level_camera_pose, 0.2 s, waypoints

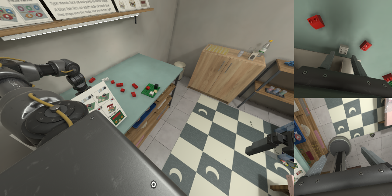R 329 286 35, 0 100 0, 77 0 -64, 110. L -394 572 464, 16 98 -13, 61 0 79, 52. Base. Head 40 47. Camera 638, 1 74 68, 100 -1 0
R582571259500600500577500436110 L401643366516598487561500579052 B500500500 E500500

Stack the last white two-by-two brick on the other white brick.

L402647365
